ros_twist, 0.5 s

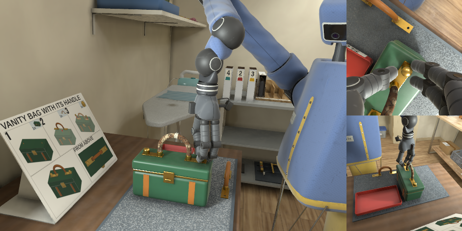R 491 256 165, 0 1 -100, -39 92 1, 21, tips 0 -22 176, 15 21 178, -15 21 178. Camera 497 1051 496, 10 -96 -27, -99 -12 5

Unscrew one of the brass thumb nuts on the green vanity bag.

twist: {linear: {x: -0.006, y: 0.000, z: -0.001}, angular: {x: 0.00, y: 0.01, z: -1.70}}
gripper: {position: 0.011}
thumb: {thumb_x: 0.000, thumb_y: 0.010, thumb_z: -0.001}
index: {index_x: 0.000, index_y: -0.009, index_z: 0.000}
middle: {middle_x: 0.000, middle_y: -0.009, middle_z: -0.001}
